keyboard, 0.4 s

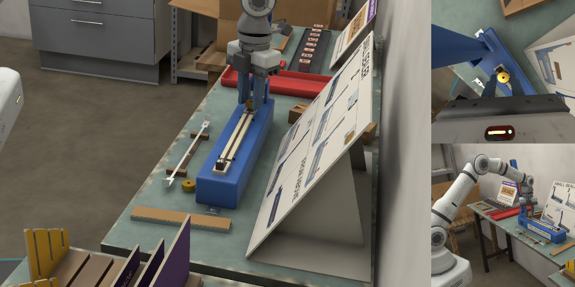R 92 505 1135, -1 100 0, 70 0 -71, 30. Base. Camera 592, 2 47 88, 100 -4 0

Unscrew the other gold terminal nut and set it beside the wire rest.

> d2 s2 q24 x10
